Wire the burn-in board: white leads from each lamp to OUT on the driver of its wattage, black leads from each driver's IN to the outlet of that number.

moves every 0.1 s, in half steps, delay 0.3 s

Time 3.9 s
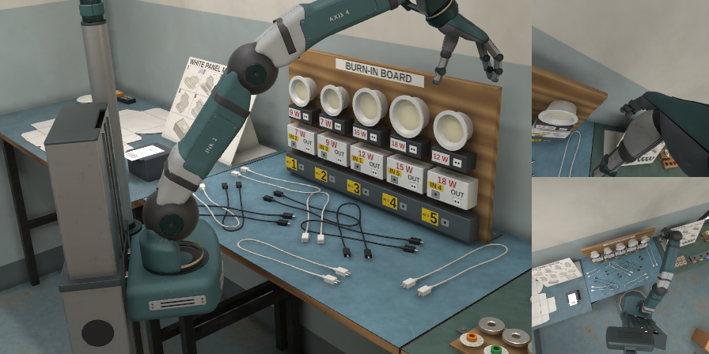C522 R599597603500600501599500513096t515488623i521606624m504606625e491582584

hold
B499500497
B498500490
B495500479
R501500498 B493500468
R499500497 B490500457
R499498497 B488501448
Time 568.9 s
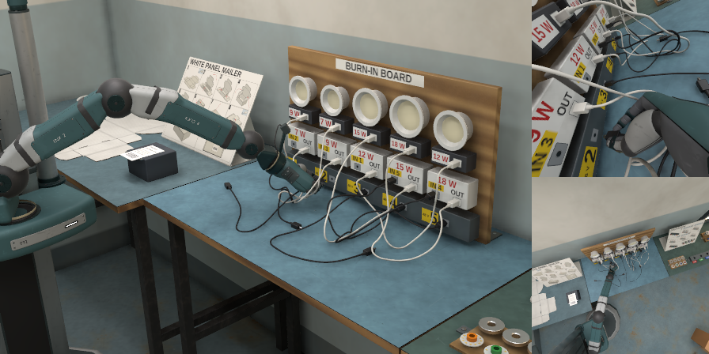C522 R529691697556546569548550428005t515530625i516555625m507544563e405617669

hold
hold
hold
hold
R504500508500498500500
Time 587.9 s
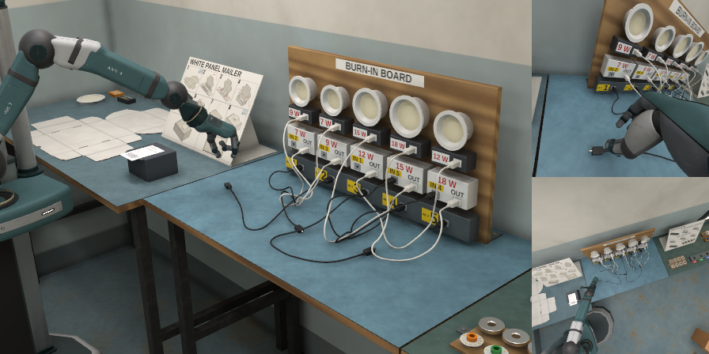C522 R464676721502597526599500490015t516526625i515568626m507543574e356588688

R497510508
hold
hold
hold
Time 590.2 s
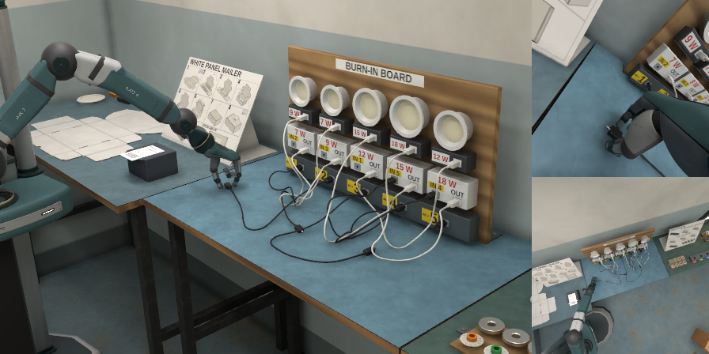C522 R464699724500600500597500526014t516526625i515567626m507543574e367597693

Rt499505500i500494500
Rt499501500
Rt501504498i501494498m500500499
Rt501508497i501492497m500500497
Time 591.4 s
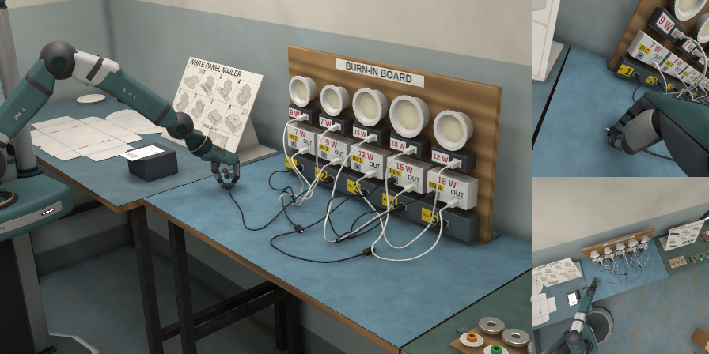C522 R464699724501598520600499499003t515534624i515560626m507544569e366596692

R496506492538538489500i501491497m500500497
R496508492540534485500
R496510494540532483500
R496510494542530479500
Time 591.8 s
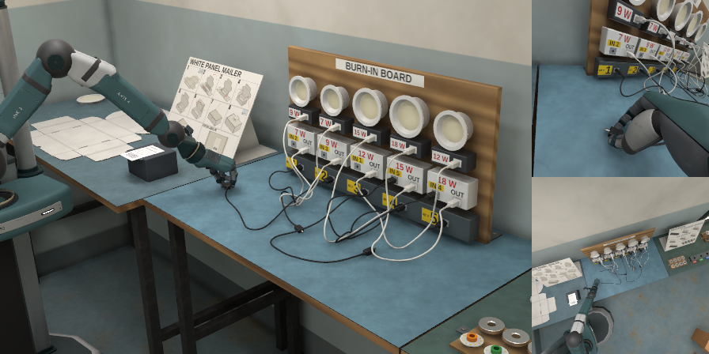C522 R464699723514589543596499470003t514534624i515560626m507544567e365595691

R498512493543526475500
R501512492542524473500
R503512492543520471500
R503512492543516469500
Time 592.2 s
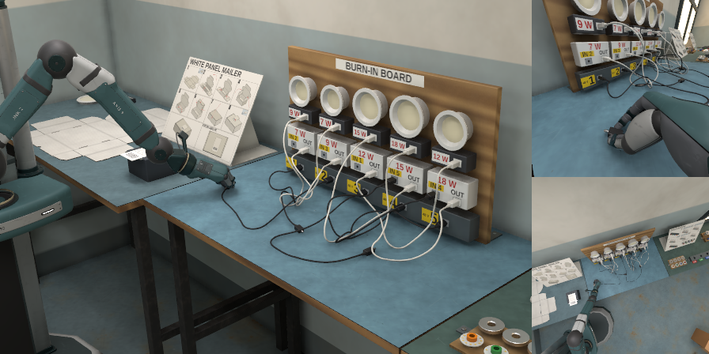C522 R464699723533574559588499452003t515534625i515560626m507544564e366595691

R502510494535512475500
hold
R501502498506502496500
hold
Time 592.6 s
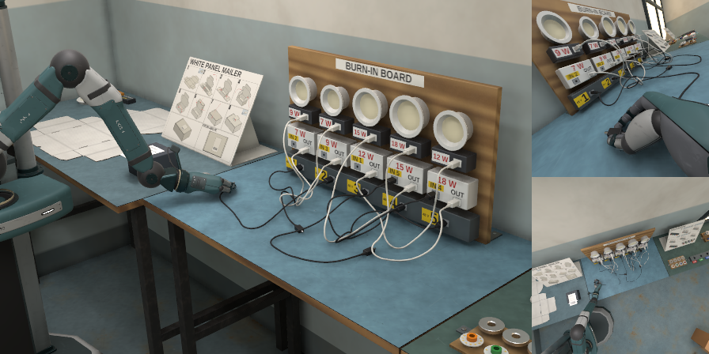C522 R465700722556541572579500439003t516533625i516559626m507544564e372602692

hold
R500500500
Rt500512496i502488496
Rt501518494i503483494m500501500
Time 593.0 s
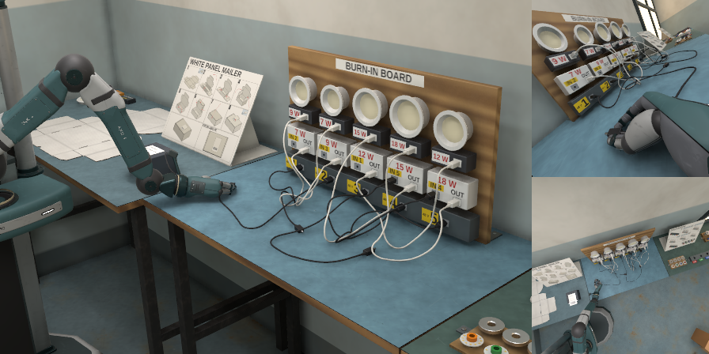C522 R465700721558536573578500437003t516533625i516559626m507544564e375605692

R496492499t501520493i503481492
R490470492m500501499
R483448487500502500500
R480436484
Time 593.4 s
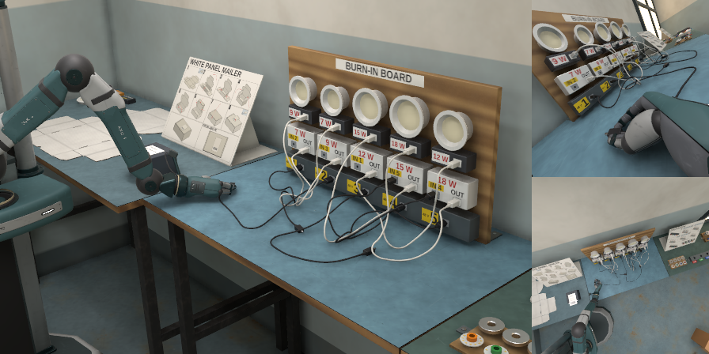C522 R465700721558536573578500437002t516534624i516559626m507544564e375605692

R483446487
R492470493
R496492499500500500500
R500500500
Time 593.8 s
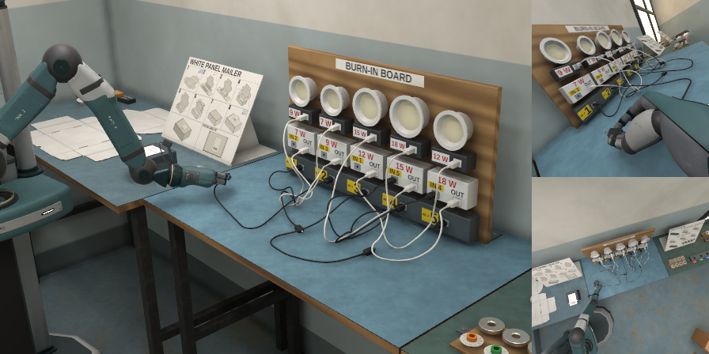C522 R462690719559536572577500437003t515534625i516559625m507545563e368598690

hold
hold
hold
hold
hold
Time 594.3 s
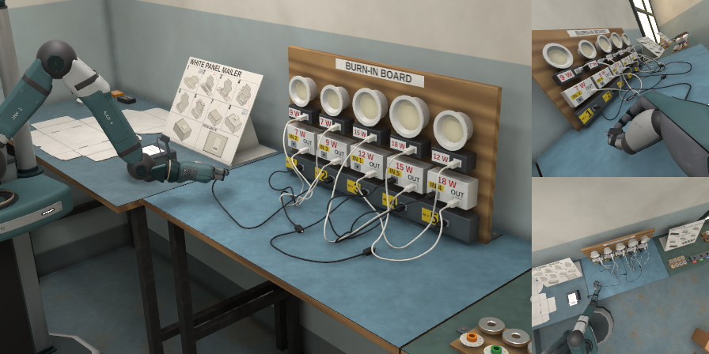C522 R461688718559536572577500436003t515534625i516559625m507545563e365595689

hold
hold
hold
hold
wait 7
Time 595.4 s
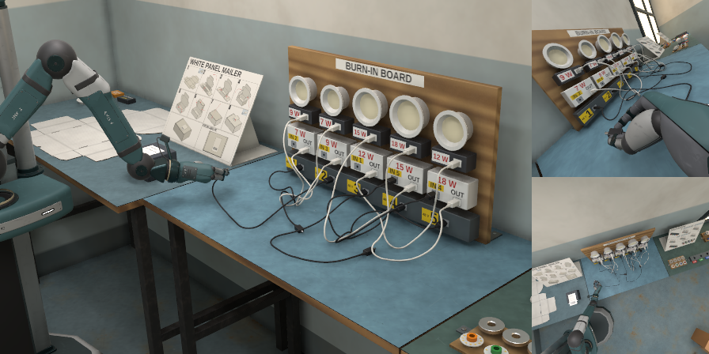C522 R461688718559536572577500436003t515534625i516559625m507545563e366595689

hold
hold
hold
hold
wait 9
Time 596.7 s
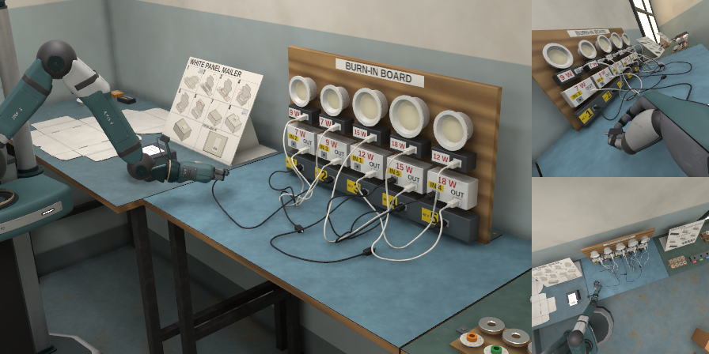C522 R461688718559536572577500436003t515534625i516559625m507545563e366595689

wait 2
B494500500
B481500500
B468500500
B465500501
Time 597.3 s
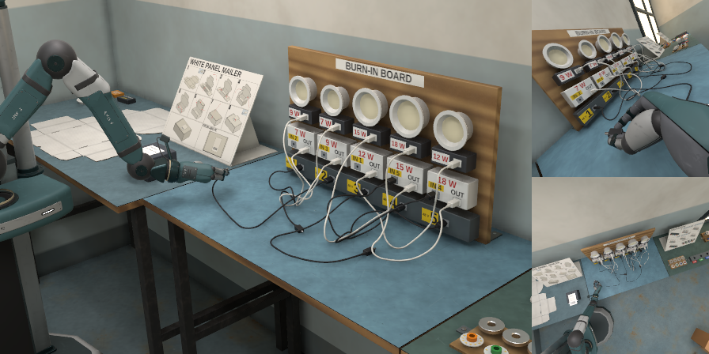C522 R461688718559536572577500436003t515534625i516559625m507545563e366595689

B474500501
hold
hold
hold
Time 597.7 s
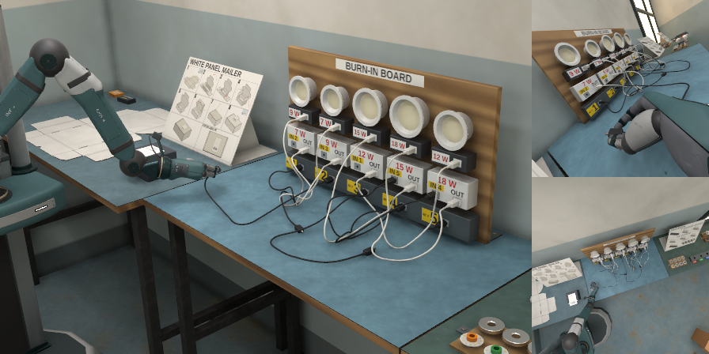C522 R454688726559536572577500437003t515534625i516559625m507545563e358595697

hold
hold
hold
hold
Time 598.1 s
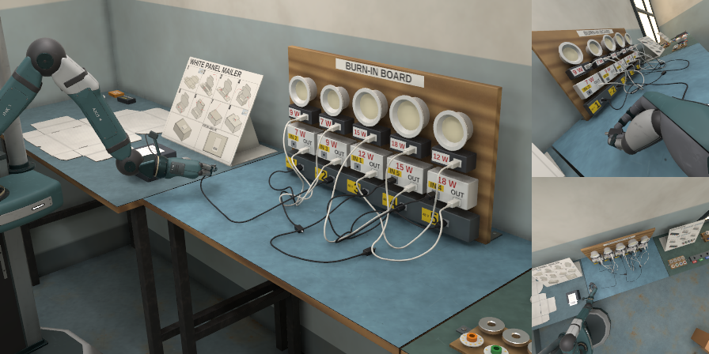C522 R452688728559536572577500436003t515534625i516559625m507545563e356595699

hold
hold
hold
hold
